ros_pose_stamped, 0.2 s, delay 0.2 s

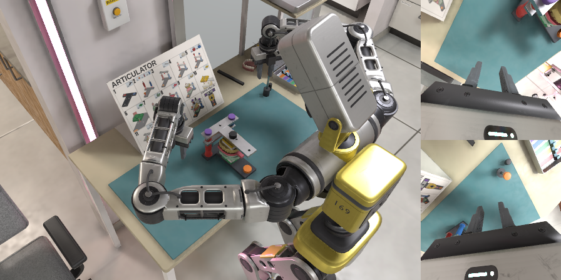R 495 -251 175, -1 0 -100, -42 -91 0, 33. L 432 237 166, 0 0 -100, -89 -46 0, 40. Base. Camera -203 657 1138, 48 -43 -77, -67 -74 -1
right_pose: {position: {x: 0.4952, y: -0.2507, z: 0.1752}, orientation: {x: 0.977, y: -0.214, z: -0.004, w: 0.000}}
right_gripper: {position: 0.0330}
left_pose: {position: {x: 0.4319, y: 0.2369, z: 0.1664}, orientation: {x: 0.854, y: -0.521, z: 0.001, w: 0.000}}
left_gripper: {position: 0.0400}
base: {forward: 0.0000, left: 0.0000, turn_left: 0.000}

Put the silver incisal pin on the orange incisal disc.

right_pose: {position: {x: 0.5205, y: -0.3090, z: 0.1724}, orientation: {x: 0.993, y: -0.117, z: -0.002, w: 0.002}}
left_pose: {position: {x: 0.4319, y: 0.2369, z: 0.1663}, orientation: {x: 0.854, y: -0.521, z: 0.001, w: 0.000}}
